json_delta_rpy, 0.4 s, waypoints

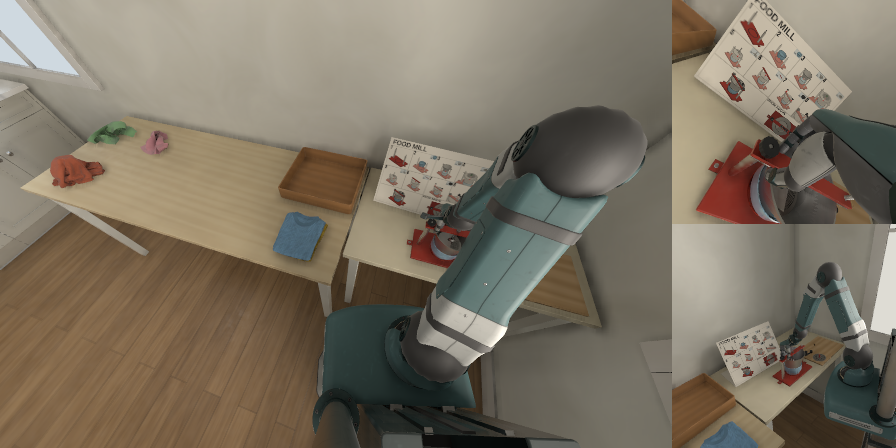R 470 -186 177, 0 0 -100, 90 -45 0, 16, tips 16 25 125, 15 69 126, 7 43 74. Base. Head 2 56. Camera 7 174 864, 56 2 -83, 3 -100 0

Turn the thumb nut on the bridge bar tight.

{"arm": {"position": {"x": 35.1, "y": 20.0, "z": -0.8}, "rotation": {"roll": 0.0, "pitch": 0.0, "yaw": 4.2}, "thumb": {"thumb_x": -0.3, "thumb_y": 0.0, "thumb_z": -0.1}, "index": {"index_x": 0.2, "index_y": -0.9, "index_z": -0.7}, "middle": {"middle_x": 0.0, "middle_y": 0.1, "middle_z": -0.2}}, "base": {"forward": -0.2, "left": 0.0, "turn_left": -0.1}, "head": {"pan": -0.1, "tilt": 0.0}}
